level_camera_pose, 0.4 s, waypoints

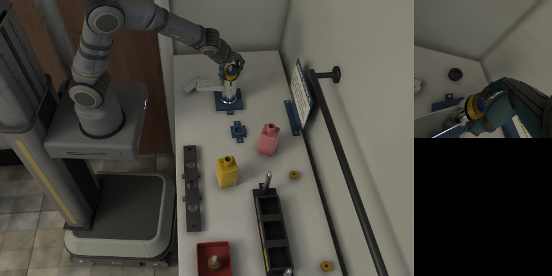R 77 868 930, -1 100 -2, 77 2 64, 57, tips 13 5 105, 17 74 106, 4 75 106. Base. Camera 1007, 0 80 60, 100 0 0
R519717482499600498577502564057t500500500i500500500m500500500 B500500500

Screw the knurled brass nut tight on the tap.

R520716483500600500499500600057
